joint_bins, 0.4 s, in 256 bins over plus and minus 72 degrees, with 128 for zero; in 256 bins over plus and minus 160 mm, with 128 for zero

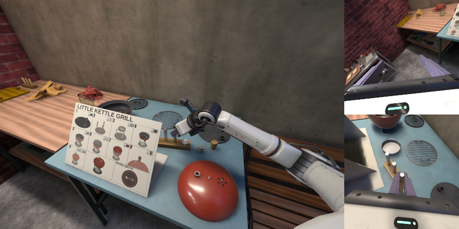R joints 35 50 -32 109 -135 71 24, 585 -277 87, 63 14 -77, 22 -98 0, 13. L joints 155 -6 55 130 -106 -97 38, 188 527 435, 80 33 -50, 15 -92 -37, 128. Torso joints 378. Base. Head -27 34. Camera 149 -40 526, 74 -38 -56, -45 -89 0

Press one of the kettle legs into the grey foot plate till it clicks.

134 129 130 130 133 135 128 0 128 128 128 128 128 128 128 255 128 128 128 128 128 128
